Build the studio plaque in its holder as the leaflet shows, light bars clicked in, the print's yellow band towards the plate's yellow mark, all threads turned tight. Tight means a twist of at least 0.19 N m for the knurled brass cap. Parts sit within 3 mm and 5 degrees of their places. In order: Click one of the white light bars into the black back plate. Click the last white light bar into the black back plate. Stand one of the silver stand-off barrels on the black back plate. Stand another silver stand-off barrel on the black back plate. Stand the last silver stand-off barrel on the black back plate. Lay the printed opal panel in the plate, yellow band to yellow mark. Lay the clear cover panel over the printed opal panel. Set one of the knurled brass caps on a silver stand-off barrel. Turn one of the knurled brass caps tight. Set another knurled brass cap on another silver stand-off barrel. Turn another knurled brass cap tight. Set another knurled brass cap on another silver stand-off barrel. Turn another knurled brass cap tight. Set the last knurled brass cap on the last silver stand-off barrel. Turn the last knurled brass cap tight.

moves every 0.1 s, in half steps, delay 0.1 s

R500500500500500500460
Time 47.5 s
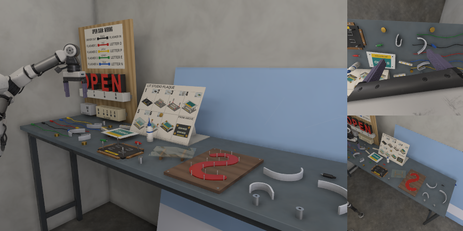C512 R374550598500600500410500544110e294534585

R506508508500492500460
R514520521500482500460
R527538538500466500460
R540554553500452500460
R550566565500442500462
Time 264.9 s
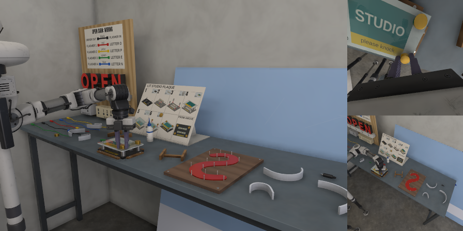C512 R444595520501600500596500473024e383550587

R499500502502624501500e503506499
R499500502502624501500e496478501
R499500502501624503500e495482503
R499500502501626503500e500496500
R499500502502626501500
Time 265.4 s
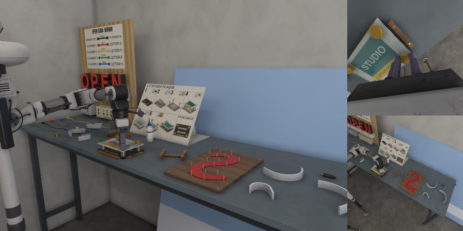C512 R444595520501600500520500402024e383550587

R500500500502614501510e502514501
R500500500500554500500
R500500500500484500500
R500500500500424500500e498484499
R500500500500390500500
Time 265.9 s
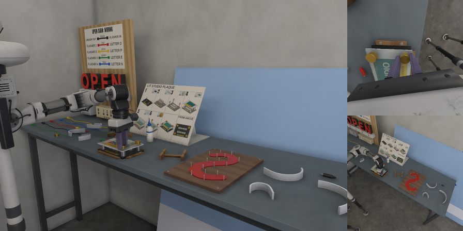C512 R444595520500600500459500409031e383552587

R500500500500374500500e496478501
R498500499500372500500
R500500500500372500500e499480497
R500500500500372500500
R500500500500372500500e496478499
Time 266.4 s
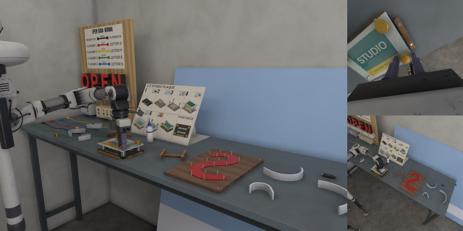C512 R444595520500600500558500418034e383547587

R498500499500372500500
R500500500501370498500e494474498
R500500500501370498500
R500500500500372500500e495470496
R500500500500372500500
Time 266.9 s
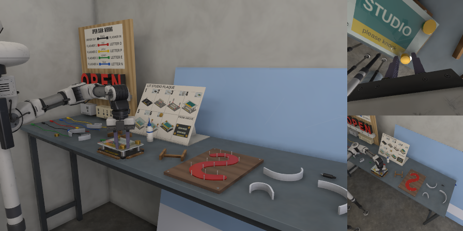C512 R444595520501600501598499517034e381542587

R500498500500372500500e495472496
R500500500500372500500e492472498
R500500500500372500500
R500500500500372500500e494468494
R500500500501372498500
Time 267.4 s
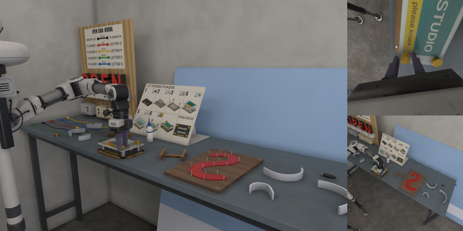C512 R444595521500600501527499596034e380535586

R500500500501372498500e496490499
R500500500498372499500
R500500500498372499500e497500501
R500498500500372500500e501506503
R500500500500372500500
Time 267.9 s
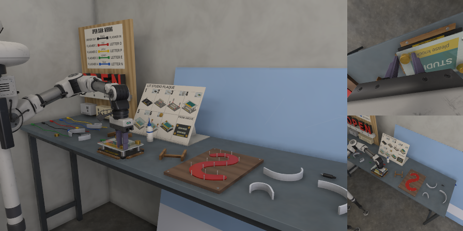C512 R444595521500600500425500567034e379531585

R500502500500372500500
R500500500501378498481e492468491
R500498500501410498500
R500498500500446500500
R500500500500476500500
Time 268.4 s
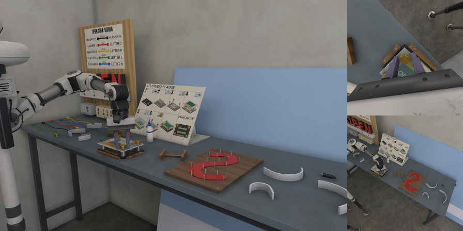C512 R444595520501600501404501471034e379527584

hold
R500500500500500500500
hold
hold
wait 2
R500500500500548500500e501512504
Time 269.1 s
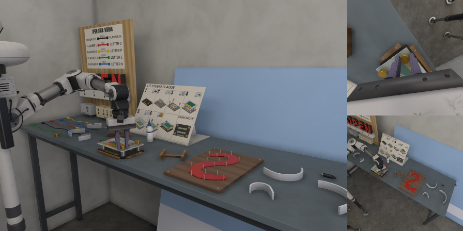C512 R444595520500600501408501461024e379527584

R500500500500598500500
R500500500499624502500e507536511
R500500500499624502500e506528508
R500500500499624502500
R499500502499626502500e506532506
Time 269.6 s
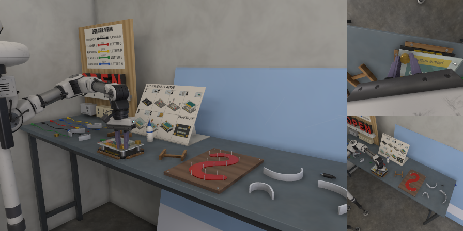C512 R444595520501600501410500544024e380532585

R499500502500626500500
R499500502502626501500e505524504
R500500500502624501500
R498500499502624501500e506522502
R497500501502626501500
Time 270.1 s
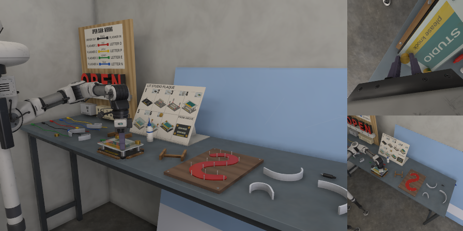C512 R444595520501600500498500600024e381540587

R497500501502626501500e504518501
R499500502501626503500
R499500502501626503500e504518501
R499500502502626501500
R497500501500624500500e502514501
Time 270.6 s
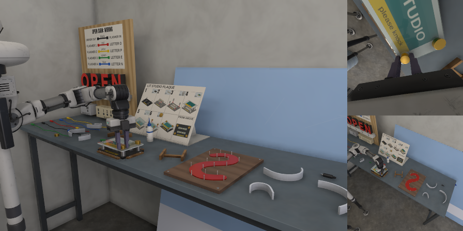C512 R444595520500600500583500556024e382546587

R497500501500624500500
R497500501500626500500e502516501
R499500502502626501500
R499500502502626501500e502514501
R499500502500624500500e503510499
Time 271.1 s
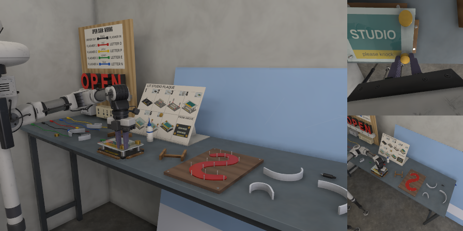C512 R444595520501600501582500443024e383551587

R499500502499624502500e495484503
R499500502501626503500e496476501
R499500502502626501500
R499500502502626501500e503508499
R497500501500614500510
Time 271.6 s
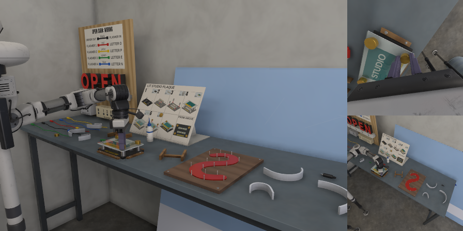C512 R444595520500600500487500401024e383550587

R498500499500554500500
R500500500502484501500e500494500
R500500500502424501500
R500500500500390500500e498484499
R500500500500376500500
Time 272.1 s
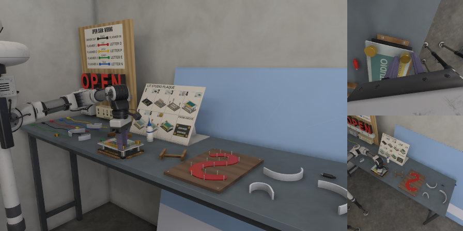C512 R444595520500600501483501401034e383551587

R499500502500374500500e496480501
R498500499500374500500
R500500500501374498500e493478502
R500500500501374498500e494474500
R500500500500374500500
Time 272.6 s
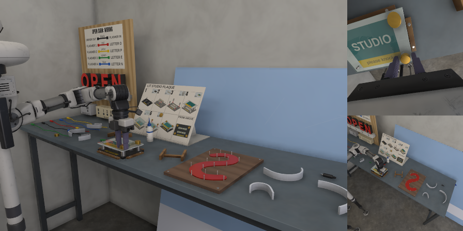C512 R444595521501600501580500440034e382547587

R498500499500374500500e496480499
R501500498500374500500e497476497
R500500500500374500500
R500500500500374500500e494476498
R500500500501374498500e492470498
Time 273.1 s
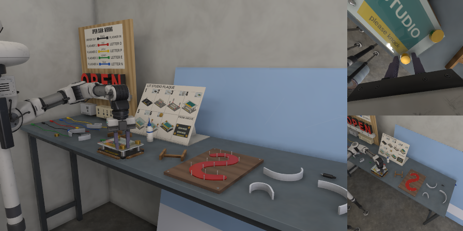C512 R444595520500600501589500545034e381541587

R500500500501374498500
R500500500500374500500e493470496
R500500500498374499500
R500500500500374500500e492466493
R500500500500374500500e497486497
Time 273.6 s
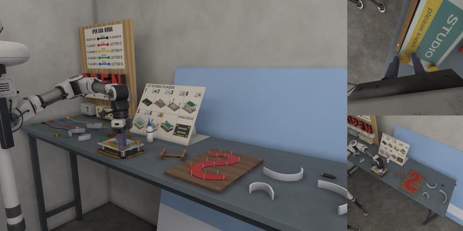C512 R444595520500600500501500600034e380533586

R502500501500374500500e501498498
R500500500501380498481
R500500500500412500500
R500500500500448500500
R502500501500478500500
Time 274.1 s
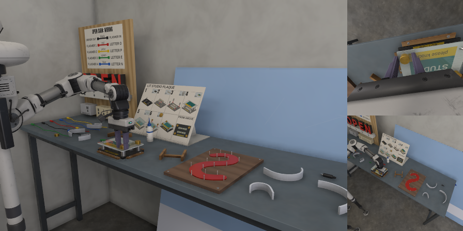C512 R444595520500600501420500560033e379530585

R500500500
hold
R500500500500500500500
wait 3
R499500502500548500500e501510504
R499500502500596500500
R500500500500622500500e506530508
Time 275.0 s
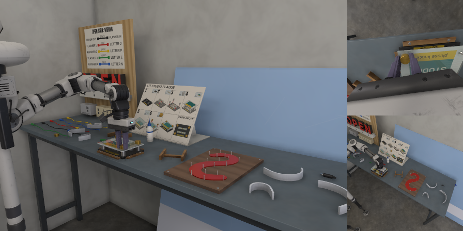C512 R444595520500600501417500556024e379531585

R500500500500622500500
R500500500500622500500e504526506
R500500500499624502500
R500500500501624503500e506522502
R500500500500624500500
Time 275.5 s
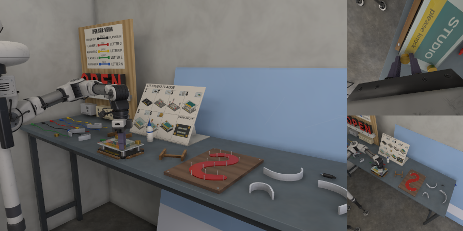C512 R444595521500600500518500598024e381538587

R500500500500624500500e503522503
R498500499500624500500
R498500499500624500500e504520501
R500500500502624501500
R500500500502624501500e504518501
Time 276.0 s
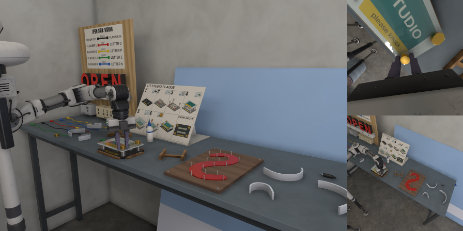C512 R444595521500600500595500531024e382545587

R500500500500620500500
R498500499500604500500e502512501
R498500499500588500500
R498500499500578500500
R499500502500576500500e503508499
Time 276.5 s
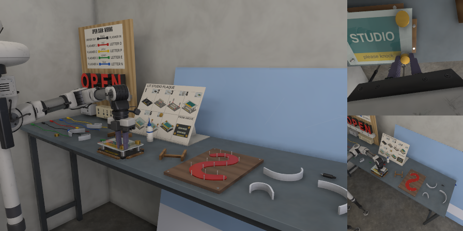C512 R444595520500600500584500446024e383549587

R499500502500578500500
R497500501502572501500
R497500501501548503500
hold
R499500502500504500500
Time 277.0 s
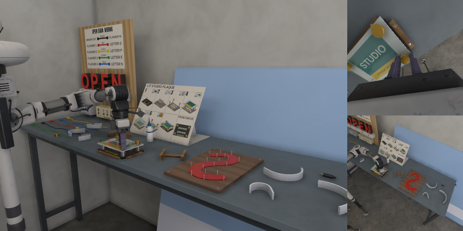C512 R444595520501600501534500406025e383551587

hold
hold
R499500502500514500500
R499500502500528500500e497496501
R497500501500534500500
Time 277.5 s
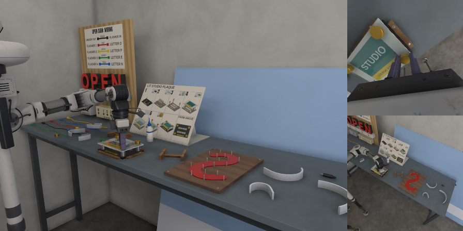C512 R444595520501600501532500405024e384552587

R497500501502532501500
R499500504501522503500
hold
R499500502500502500500
hold
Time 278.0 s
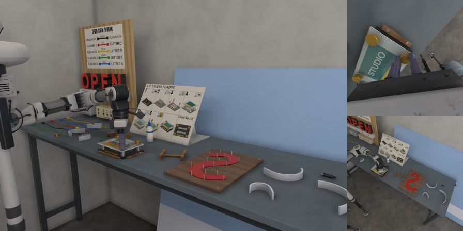C512 R444595520500600501509501400024e384552587

hold
R499500502500514500500
R499500502500528500500
R499500504500534500500
R499500504500532500500
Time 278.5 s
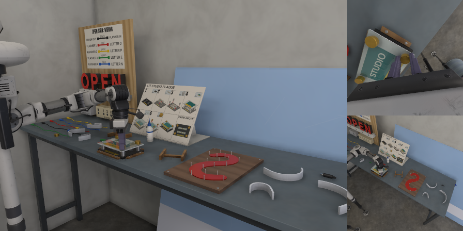C512 R444595520500600500503500400024e384553587

R499500504502522501500
hold
hold
R500500500500500500500
hold
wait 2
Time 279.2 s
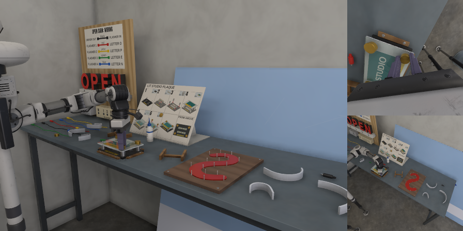C512 R444595520501600500485500401024e384554587

R500500500500500500511
hold
hold
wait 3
R497476503e496468499
R493454508500494500509e484442505
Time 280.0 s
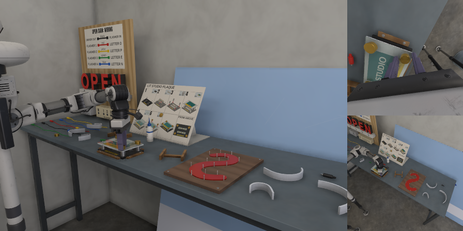C512 R444595520501600500485500401035e384553587

R473440525500472500500e465438516
R451448541500446500500e446456529
R428468561500422500500e417472547
R414488571500406500500e396482554
R408498577500396500500e381486554
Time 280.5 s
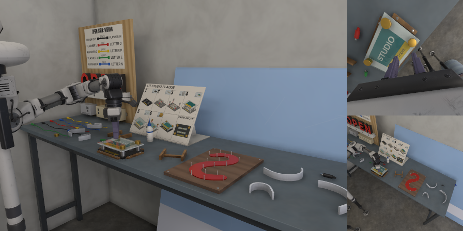C512 R435584528501600501518501402035e373542593

R405500578500394500500e371484546
R405502578500396500500e364484538
R405502578500396500500e357484527
R405502578498396499500e353484513
R405500578500394500500e352486502
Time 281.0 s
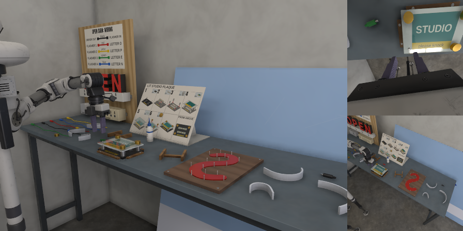C512 R411584548501600501589499454044e340538604

R405500578500394500500e352488490
R405500578499396502500e356488476
R405500578497396501500e356488464
R408500577500396500500e362488453
R408500577500396500500e369490443
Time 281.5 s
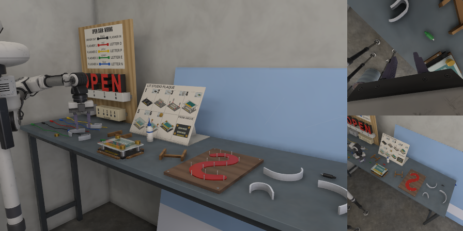C512 R388584568501600501590499543044e302535600

R406502577500396500500e383490434
R405500578500396500500e393490429
R407500579500396500500e407486425
R407500579500396500500e419486425
R408500577498398499500e433486428
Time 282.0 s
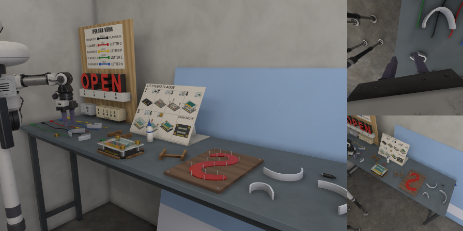C512 R364584588502600501520498598044e272533583

R409500573498400499500e446486434
R416504570500408500500e456486441
R431518557499424502500
R450534543499444502500
R470548526500466500500
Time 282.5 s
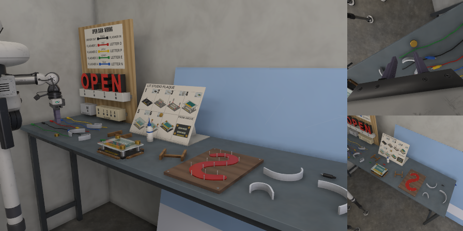C512 R342585606501600501442500581044e259530568

R486558512502484501500
R494558504502494501500e495518503
R500550500
R500528500
hold
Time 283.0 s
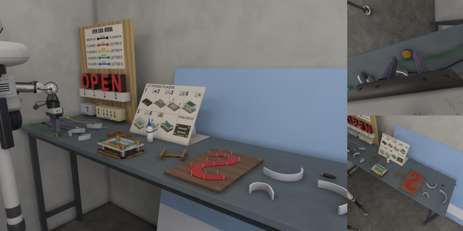C512 R338598610501600501429500570044e257535567

R500500500
hold
hold
R499508504
R496518507
R496524507
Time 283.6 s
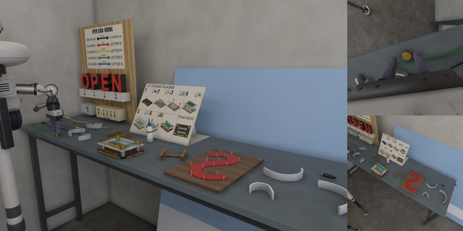C512 R338601610501600501429499571044e257536567

R499522504
hold
R500504500
hold
R500500500500500500460
R500500500500500500460
R500500500500500500460
hold
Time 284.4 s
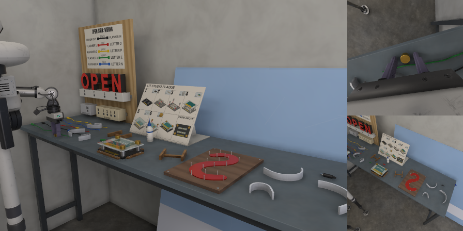C512 R338604611501600501429500571044e256538568

hold
R500500500500500500470
hold
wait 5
R500476500
R500450500e502474492
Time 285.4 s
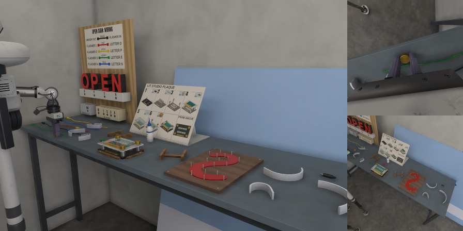C512 R338604611501600501429500571024e256538568

R503422497500498500500e508458490
R514412490500494500500e511454491
R540424467500482500500e520472511
R569450444498468499500e532484531
R591476427498458499500e545488548
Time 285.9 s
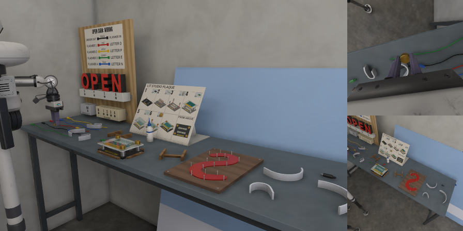C512 R341587608501600502425499566024e259530567

R600492419498454499500e558492561
R604500414500454500500e569504573
R604500414498452499500e583500575
R603500416498452499500e593500575
R603500416499452497500e609500571
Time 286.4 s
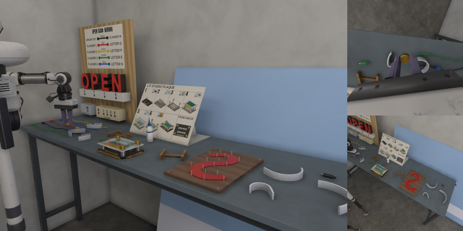C512 R365584588500600501406500533024e274528583

R604500414501452498500e624508570
R604500414501452498500e636504561
R605500416499452497500e643508551
R605500416499452497500e647494533
R605498416499452497500e653500520
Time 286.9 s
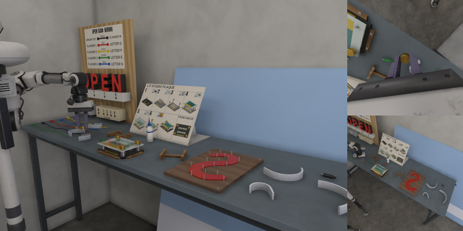C512 R391584566500600502400500492024e306528599

R600500419501452498500e648494504
R586508429500458500500
R569518443498466499500
R545532466499480497500
R521540486499490497500
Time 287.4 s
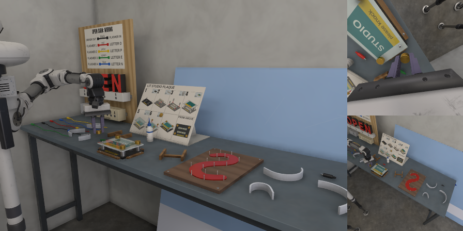C512 R413585548500600502409500458024e340526599

R507528498
hold
R500500500
hold
hold
R502506501
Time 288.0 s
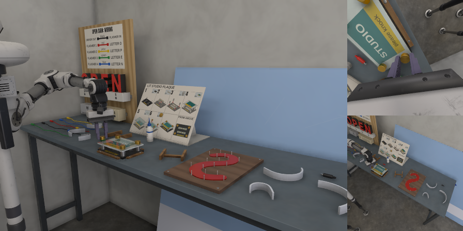C512 R417591545501600501412501452024e344527599

R502510501499500502500
R503512499
R500508500
R500508500
R500506500500508500500
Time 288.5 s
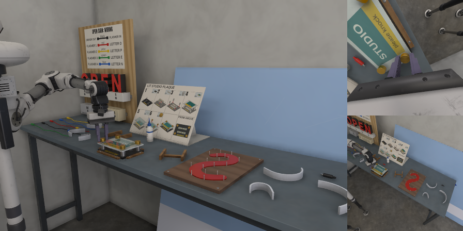C512 R417593545500600500412500452024e345528600

R500504500500548500500e503516505
R500504500500594500500
R500504500500620500500e506542513
R500504500500626500500
R500504500500626500500e508540509
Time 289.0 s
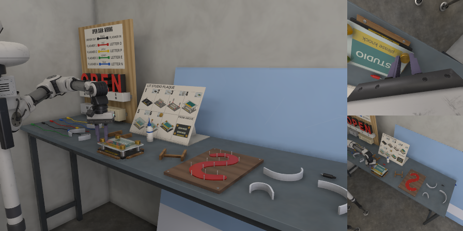C512 R417593545500600501401500513024e346534601

R500504500499626502500
R500504500499626502500e508538507
R500504500499626502500
R500504500500626500500e510534503
R500504500500626500500
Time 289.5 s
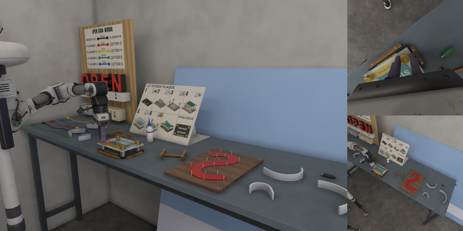C512 R417593545500600500466500594024e348543603

R500504500500626500500
R500504500499626502500e504508499
R500504500500626500500e499488497
R500504500500626500500
R500504500500628500500e504518501
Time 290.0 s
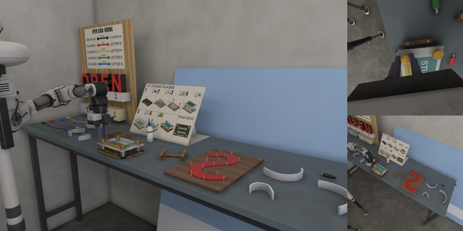C512 R417593545500600500567499574024e349548604

R500504500500628500500e501496498
R500504500500626500500e498494499
R500504500499626502500
R500504500499626502500e500498500
R500504500500626500500e499488497
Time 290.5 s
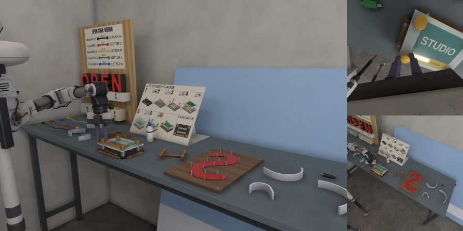C512 R417593545500600500599500485024e349550604

R500504500500626500500
R500502500500626500500e500502500
R500502500500626500500e499488497
R500502500500626500500
R500502500499626502500e506522502
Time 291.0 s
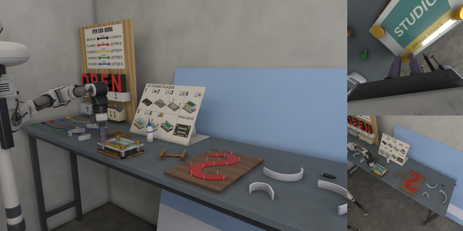C512 R417593545500600500522500402024e349548604

R500504500500614500510
R500504500500554500509
R500504500500484500500e497498501
R500504500502422501500
R498500499500388500500e492468498
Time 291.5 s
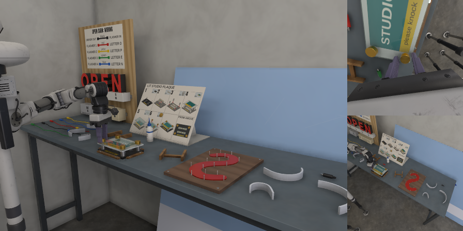C512 R417594545500600500477500403034e350552604

R498498499500374500500
R499498502500372500500e490464497
R500500500500372500500
R500500500501372498500e492460493
R500500500501372498500
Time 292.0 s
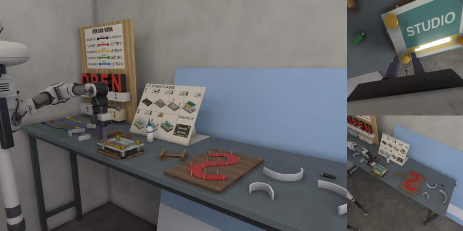C512 R417594545500600500568500427033e348544603

R500500500500372500500e490458492
R500500500500372500500
R500500500500372500500e493458489
R500500500500372500500
R500500500500372500500e497482495
